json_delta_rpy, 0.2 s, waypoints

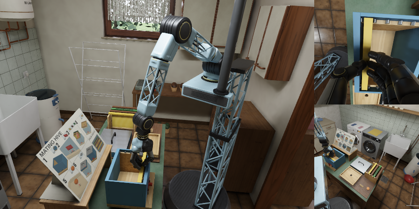R 184 617 218, -1 1 -100, 86 51 0, 0, tips 0 -11 175, 30 12 177, 0 12 177, -30 11 178. Camera -323 1296 1012, 48 -76 -45, -83 -56 6

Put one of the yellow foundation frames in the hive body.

{"arm": {"position": {"x": -0.7, "y": -0.3, "z": -2.3}, "thumb": {"thumb_x": 0.0, "thumb_y": 18.1, "thumb_z": -9.9}, "index": {"index_x": 0.0, "index_y": -7.9, "index_z": -3.3}, "middle": {"middle_x": 0.0, "middle_y": -8.5, "middle_z": -3.5}, "ring": {"ring_x": 0.0, "ring_y": -12.0, "ring_z": -4.9}}}
